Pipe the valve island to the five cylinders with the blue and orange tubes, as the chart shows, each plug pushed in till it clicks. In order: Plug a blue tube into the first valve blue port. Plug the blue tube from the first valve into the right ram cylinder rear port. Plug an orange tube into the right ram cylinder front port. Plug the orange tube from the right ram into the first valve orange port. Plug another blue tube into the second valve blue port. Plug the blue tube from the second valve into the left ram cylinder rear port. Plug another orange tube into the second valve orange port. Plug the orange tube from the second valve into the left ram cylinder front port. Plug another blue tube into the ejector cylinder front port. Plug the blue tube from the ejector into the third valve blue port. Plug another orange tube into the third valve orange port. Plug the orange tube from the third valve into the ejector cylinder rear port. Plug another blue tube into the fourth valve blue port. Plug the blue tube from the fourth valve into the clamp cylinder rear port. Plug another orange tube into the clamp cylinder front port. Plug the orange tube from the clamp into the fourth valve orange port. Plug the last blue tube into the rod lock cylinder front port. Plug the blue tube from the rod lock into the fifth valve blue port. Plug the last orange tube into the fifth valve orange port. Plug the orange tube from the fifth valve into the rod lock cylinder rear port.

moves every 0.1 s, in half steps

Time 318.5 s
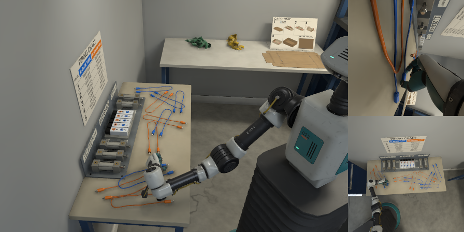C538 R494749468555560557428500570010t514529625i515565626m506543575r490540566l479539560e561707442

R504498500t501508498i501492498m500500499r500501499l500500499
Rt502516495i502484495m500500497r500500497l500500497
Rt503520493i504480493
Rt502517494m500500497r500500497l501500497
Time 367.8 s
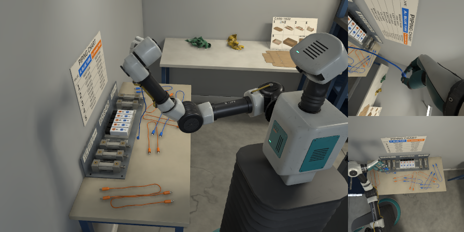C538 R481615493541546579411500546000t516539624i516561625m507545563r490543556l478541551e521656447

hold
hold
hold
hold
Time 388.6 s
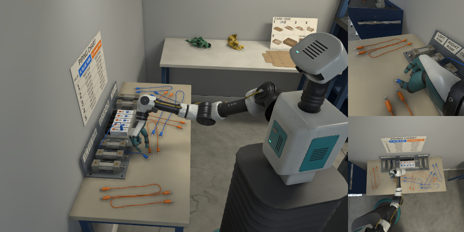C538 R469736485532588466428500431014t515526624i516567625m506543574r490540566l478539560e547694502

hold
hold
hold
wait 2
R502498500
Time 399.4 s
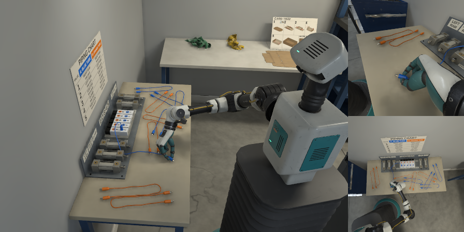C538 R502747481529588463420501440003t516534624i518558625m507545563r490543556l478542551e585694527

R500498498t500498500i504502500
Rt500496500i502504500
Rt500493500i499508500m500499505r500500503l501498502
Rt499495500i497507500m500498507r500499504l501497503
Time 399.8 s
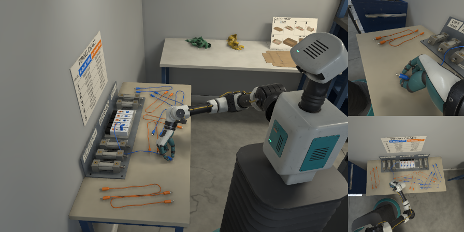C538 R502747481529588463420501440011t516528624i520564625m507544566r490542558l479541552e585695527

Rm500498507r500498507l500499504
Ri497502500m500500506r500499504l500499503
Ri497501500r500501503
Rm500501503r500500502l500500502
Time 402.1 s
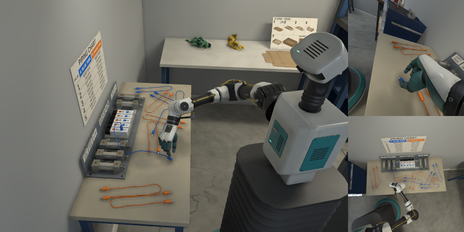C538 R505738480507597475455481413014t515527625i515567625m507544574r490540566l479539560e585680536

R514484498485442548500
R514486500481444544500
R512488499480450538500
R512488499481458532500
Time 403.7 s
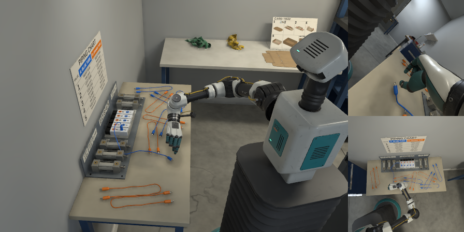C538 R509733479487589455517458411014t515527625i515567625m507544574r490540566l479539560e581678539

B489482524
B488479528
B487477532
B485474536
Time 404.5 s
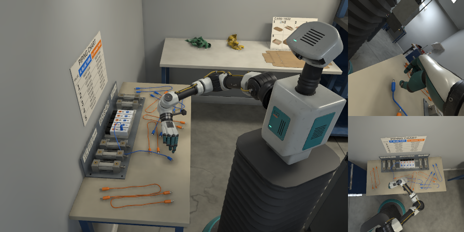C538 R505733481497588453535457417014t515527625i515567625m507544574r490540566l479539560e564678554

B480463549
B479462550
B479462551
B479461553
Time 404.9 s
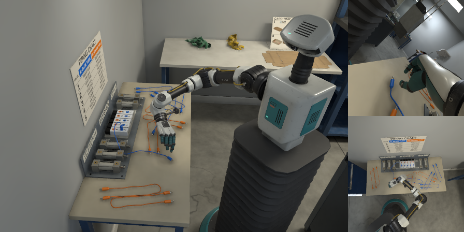C538 R502733482504588453547457423014t515527625i515567625m507544574r490540566l479539560e549678563

B479462551
B479463551
B480464549
B480465548
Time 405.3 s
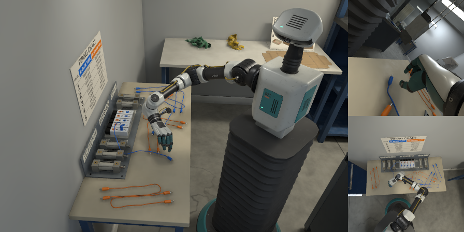C538 R499733482511588454558457431014t515527625i515567625m507544574r490540566l479539560e533678569

B481466546
B482467544
B483469541
B484472538
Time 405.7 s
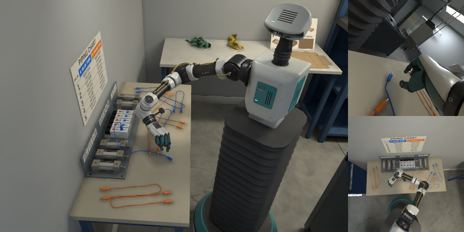C538 R496733482516588456567457439014t515527625i515567625m507544574r490540566l479539560e518678572

B486475534
B487478530
B489482526
B491485522
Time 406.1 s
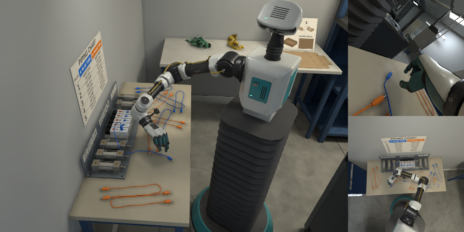C538 R494733481520588458572457445014t515527625i515567625m507544574r490540566l479539560e508678573

B493488517
B494491512
B497495507
hold
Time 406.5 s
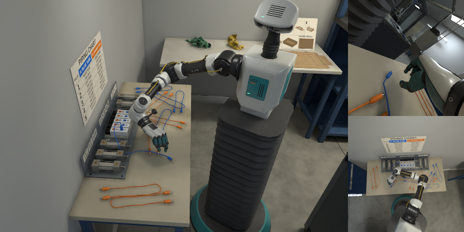C538 R493733481522588459574457448014t515527625i515567625m507544574r490540566l479539560e504678574

hold
hold
hold
hold
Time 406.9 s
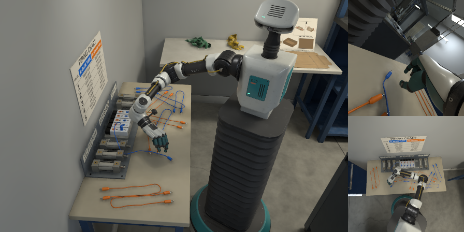C538 R493733480522589459574458448014t515527625i515567625m507544574r490540566l479539560e504678573

R502498502496494504500
R504498502493486511500
R506496503488472521500
R509496509481458530500
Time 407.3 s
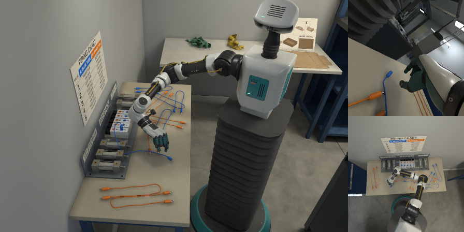C538 R493734481520588457582461457014t515527625i515567625m507544574r490540566l479539560e504679573

R510498515472448535500
R510500521466444536500
R511500525461442532500
R511500527459442527500
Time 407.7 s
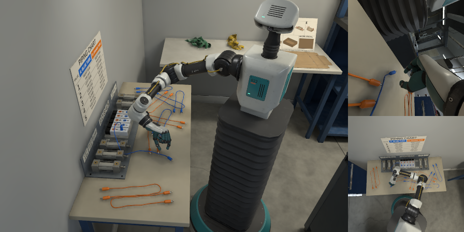C538 R495733484517581444598478499014t515527625i515567625m507544574r490540566l479539560e504679572

R511502525456442521500
R510504521456444517500
R511518507461452510500
R513530494468462506500
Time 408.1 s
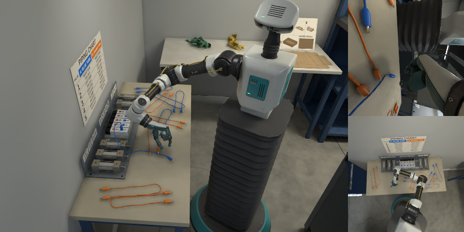C538 R497735488532565431592496539014t515527625i515567625m507544574r490540566l479539560e505683571

R514532484482478502500
R512526485
R507514489
hold
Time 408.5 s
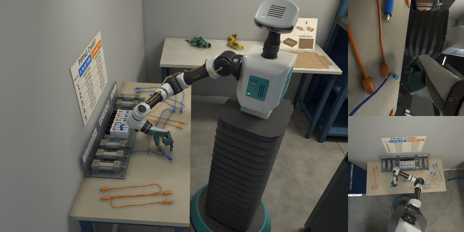C538 R499740486538560430588500548014t515527625i515567625m507544574r490540566l479539560e509692565

hold
hold
R505506491500498500500
R510516483500496500500
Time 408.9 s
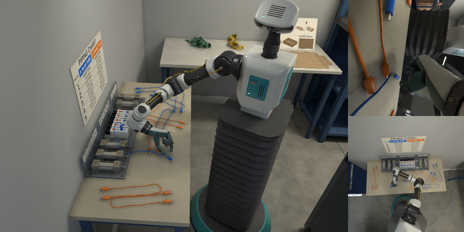C538 R500741485539560430587500548014t515527625i515567625m507544574r490540566l479539560e509693564

R512524479500496500500
R510526481
R507526487500498502500
R505520493
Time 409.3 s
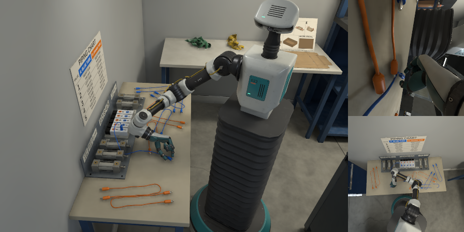C538 R501747482540560431587500550014t515527625i515567625m507544574r490540566l479539560e513700559

R504516498
R502512500
R502506500
hold
Rt501500499
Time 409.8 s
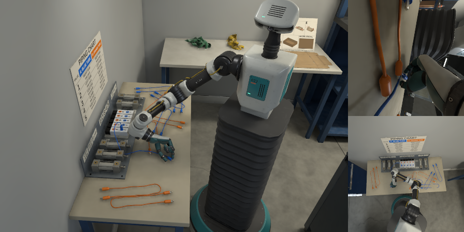C538 R501749482540560431586500550014t514527625i515567625m507544574r490540566l479539560e514702557

Rt501507499i500496500
Rt501506500
Ri501495500
Rt501504500i501494500
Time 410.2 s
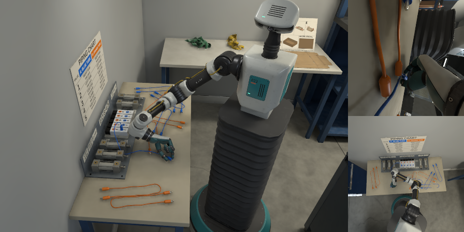C538 R502749482540560431586500550008t514532625i515565626m507544574r490540566l479539560e514702557

Rt501505500i501493500
Rt501505500i501492500
Rt500505500i501491499
Rt500501500i501491499
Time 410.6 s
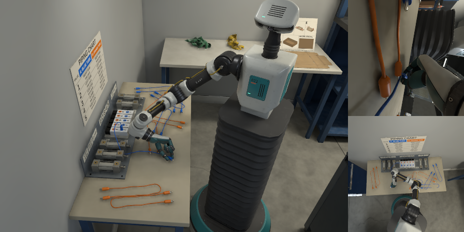C538 R502749482541560431586500551003t515536625i515563627m507544574r490540566l479539560e514701557

Rt501510496i503484495m500500499r500500499l500500499
Rt502520492i504475490m500500497r500500497l501500497
R500504496t503527488i506468485
Rt503525489m500500497r500500497l501501497
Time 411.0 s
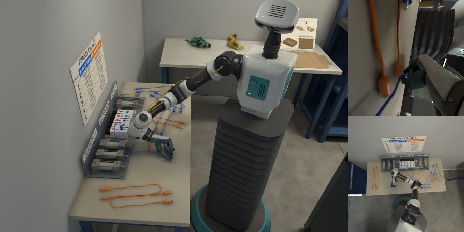C538 R502749482541560431586500551000t515538624i515561627m507544572r490540563l479539557e514702557

Rt503525489m500500497r500500497
Rm500500497r500500497l500500498
Rm500500497r500500497l500500498
hold
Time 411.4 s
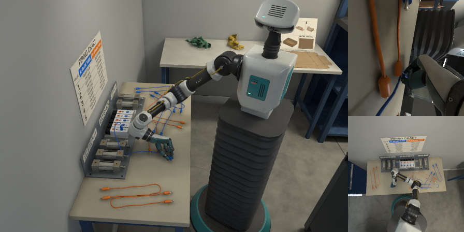C538 R502749482541560431586500551000t515538624i515561627m507544568r490540560l479540554e514702557

Rm500500497r500501497l500501498
R500500498
R500484498m500500497l500501498
R496460500m500500497r499501498
R484424498t502522491i504473488m500501498l500501499
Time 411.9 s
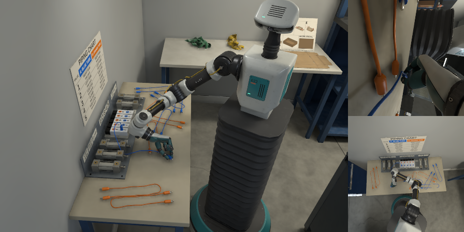C538 R501746482540560431586500550000t515538624i516560627m507544564r490541557l478541552e512700559

R465398496t501514495i503480493m500501498l500501499
R438386489500502500500t501511496i501484494r500502499
R414390485502508500500t501514495i501481493
R405408482513532505500t502517494i503479492
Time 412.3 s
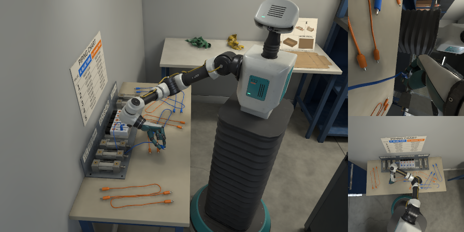C538 R490726480538561431588500548001t515537624i515560626m507545562r490543556l478542551e503689557

R412428484523558508500t502521492i504477491
R422444485529574509500t503523491i504474489
R428456488531578507500t503525489i504472487
R432466487532580500500t504526488i506471486
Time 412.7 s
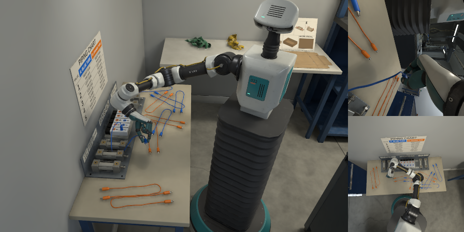C538 R471714477504575434600500506000t515537624i516560626m507545562r490543556l478542551e498677563

R434474487532580496500
R436480485531580493500t503526489i505471487
R438482485531580489500
R440484487528580485500
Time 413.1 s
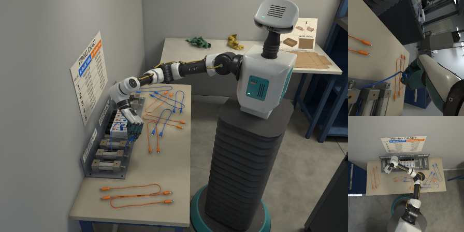C538 R457711476478588458588499453000t516537624i516559626m507545562r490543556l478542551e497674563

R444488488526580481500
R447492490522580477500
R447494492519580474500
R449494494515580472500
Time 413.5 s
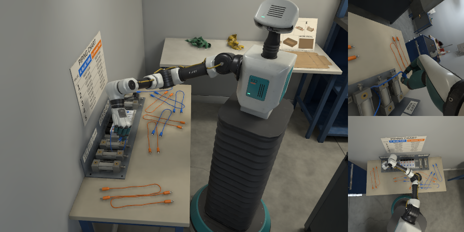C538 R446709475478596485551499414000t516537624i516559626m507545562r490543556l478542551e497679555

R451496495513580470500
R454498499509578469500
R458500501505578469500
R460502504499580470500
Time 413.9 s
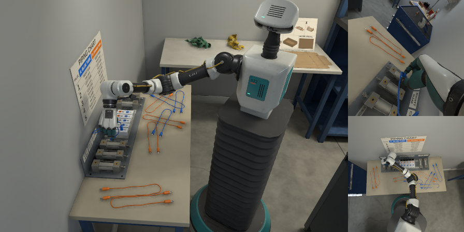C538 R436709475496600499499499400000t516537624i516559626m507545562r490543556l478542551e496682547

R462502506495580470500
R465504510491580469500
R469504509485578472500
R471504511481578474500
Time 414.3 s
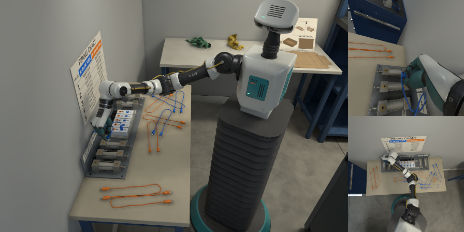C538 R429710476515598490447499415000t516537624i516559626m507545562r490543556l478542551e497683548

R475504513477578476500t501524490i504473488
R479506514475578479500t502526488i505471486
R483508514474578483500t502524490i504473488
R485510512473574489500t502522491i503475489
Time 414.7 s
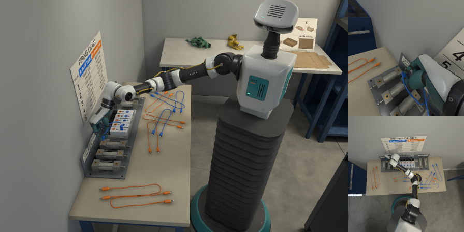C538 R424712478517592465411499454000t516537624i516559626m507545562r490543556l478542551e499682558

R489512509471570491500t501514495i503482493
R491514509469570495500t501513496i503483494
R493516509470572497500t501516494i503480492
R493524507468574502500t502520493i503478491
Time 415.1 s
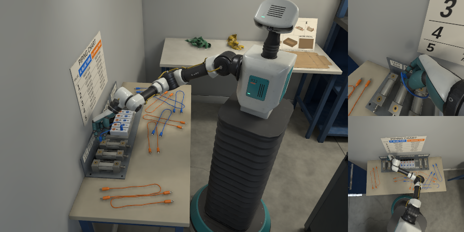C538 R421715479498582443400498502001t515536624i517559626m507545562r490543556l478542551e504686565

R491532505468572506500t502522491i503475489
R490548503475560507500t503525490i500474488
R492556501483544506500t504519491i498482490m500500501
R496552500492524503500i501482490
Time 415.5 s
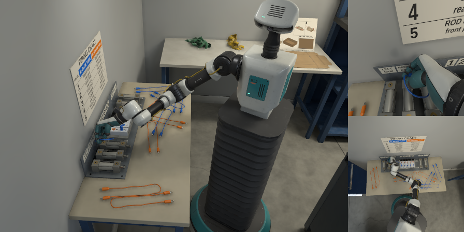C538 R418723480470571436409499542000t510545621i518549623m507545562r490543556l478542551e513701556

R498538498
R500518500t507510496i501489495
Rt506496504i498504503m499498511r500497510l501497509
Rt506497504
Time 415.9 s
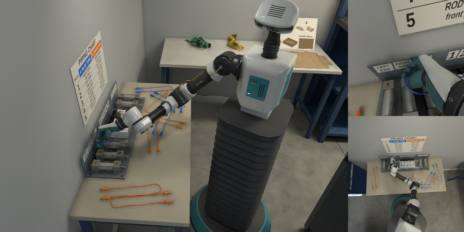C538 R417729480467570437411499545000t510545622i519549624m507544566r490542558l478541553e516705553

Rt505499502i498500501
Rt503504500i500496499
Ri501494498r500500501
Rt502509497i501491497m500500499r500500499l500500499
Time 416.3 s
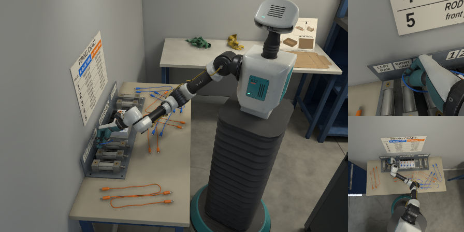C538 R417729480467570437411499545000t514542625i517552626m506543574r490540566l479539560e516705553

Rt502514495i502486495m501500497r500500497l500500497
Rl501500497
R502488500t503514495m500500497r500500497l501501497
R500474500m500500497r500500497
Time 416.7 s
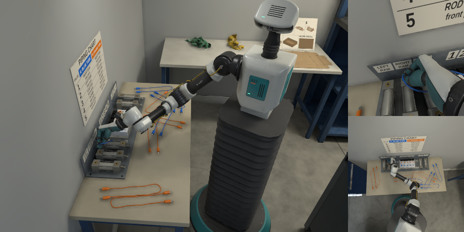C538 R417728480467570437411499545000t513543625i517550625m507543571r490540562l479539556e515705553

R498450500m500500497l500500498
R498428500504498500500m500500497r500500497l500500498
R500408498510494499500m500500497l500500498
R506400495516488496500m500500497r500501497l500501498
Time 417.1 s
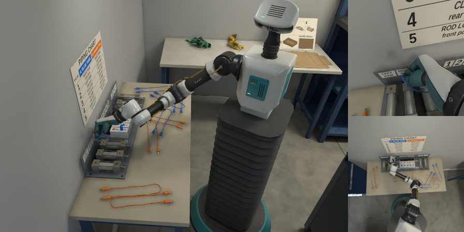C538 R416716480468572438410498544000t513543625i517550625m506543566r490540559l479540554e511699556

R517398494527476491500m500500497l500501498
R532402494539464488500t503515495i503486495m500501498
R546414497547450485500t503518493i503483493r500501499l500501499
R558430498551440484500t503521492i502480491m500501499
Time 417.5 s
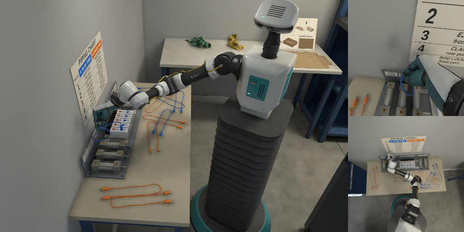C538 R422698480487587452402497521000t514543625i521550625m506544564r490541557l478541552e501687557

R562450499549432485500t503523490i500478489m500501499r499501499
R566462501545428487500t506526489i503475487r499501499
R567474503541424487500t507529488i504474486
R567480505537422490500r500501500
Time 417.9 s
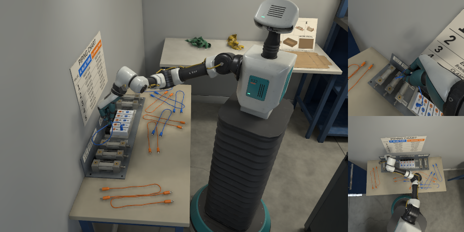C538 R436691481511598481404506474000t510544624i518549625m506545563r490542556l478542551e497679556

R563484505531420491500t508528488
R561488505525418493500i504474486
R559490506521416494500
R557490506518416496500
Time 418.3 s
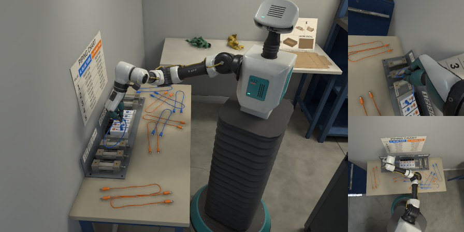C538 R448690484519598510432520429000t509545624i518548625m506545563r490543556l478542551e495675556

R555492504512416497500
R553494502508416497500
R549494503504414498500
R546494501500416498500
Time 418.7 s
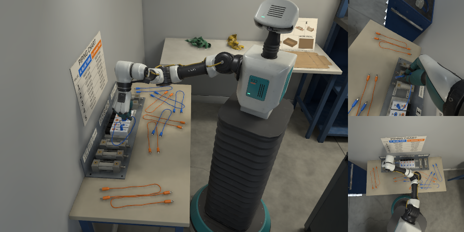C538 R458689485510596525483526405000t509545624i518548625m506545563r490543556l478542551e494674554

R540496500496426498500
R534498498494436499500
R526498497494454499500t508526488i504476487
R518498498494470499500t507518493i502483492r500501499l500500499
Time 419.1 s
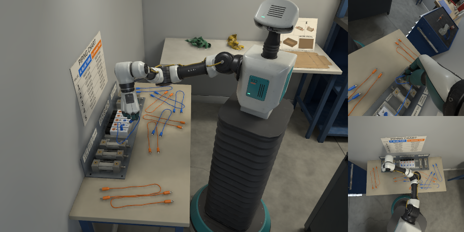C538 R464689485499597524526523406000t509545624i518548625m506545563r490543556l478542551e494673554

R510498499496484498500t507513496i502488495
hold
R502498500500500500500i499489495
hold
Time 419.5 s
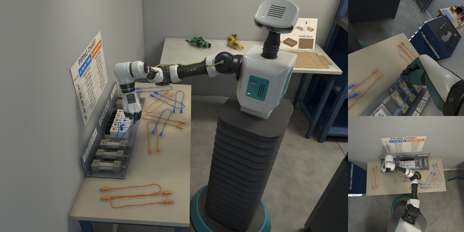C538 R465689485498598522533521408000t512546624i521547624m506545563r490544555l478542550e494673554

hold
hold
hold
hold
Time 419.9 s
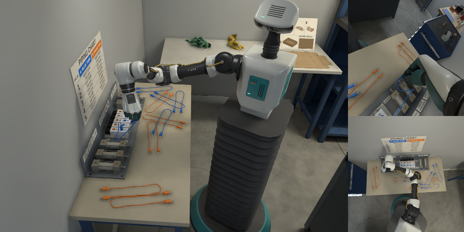C538 R465689485498598522532522408000t508546624i517547624m506545562r490544555l478542550e494673555

hold
hold
hold
hold
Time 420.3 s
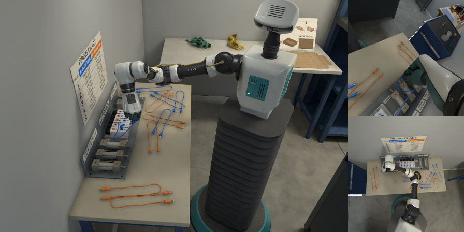C538 R465689485498598522532522408000t508546624i517547624m506545562r490544555l478542550e494673555

hold
hold
R504496498
hold
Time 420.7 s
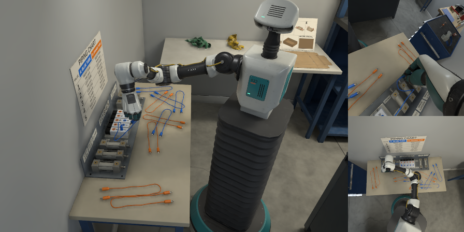C538 R465689485498598522532522408000t508546624i517547624m506545562r490544555l478542550e494673554

hold
R502496500
hold
hold
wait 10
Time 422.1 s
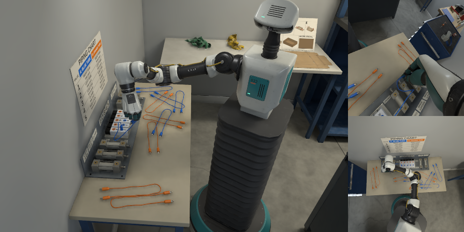C538 R465689485498598522532522408000t508546624i518547624m506545562r490544555l478542550e494673554

hold
hold
R508498499498490500500
R512498499496480500500
R522500496492460501500
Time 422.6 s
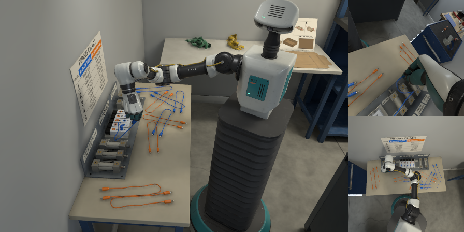C538 R466689484496598520540520411000t508546624i518547624m506545562r490544555l478542550e494673554

R529504493486444500500
R537512490480430498500
R537518488476426499500t508514495i502487494
R539526486472424499500t509517494i503484493
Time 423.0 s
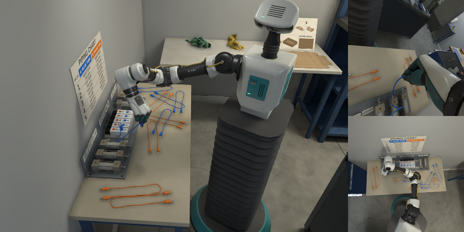C538 R472692482490600502578509437000t508547624i518547624m506545562r490544555l478542550e494674554

R536532484468424500500t509519492i503482491
R538544482464426498500t509522491i503480490
R538556480459428496500t510525489i505477487
R538570480457432497500t510526489i505477487
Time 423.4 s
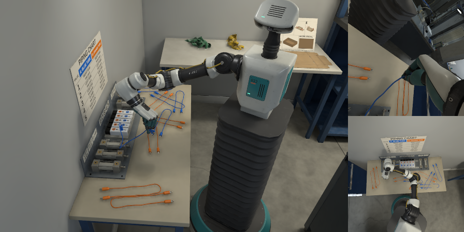C538 R480702477498596473598497482000t508547623i518545624m506545562r490544555l478542550e496679553

R538580480457438497500
R536584484459446496500
R537584486461454496500
R537586490464460498500
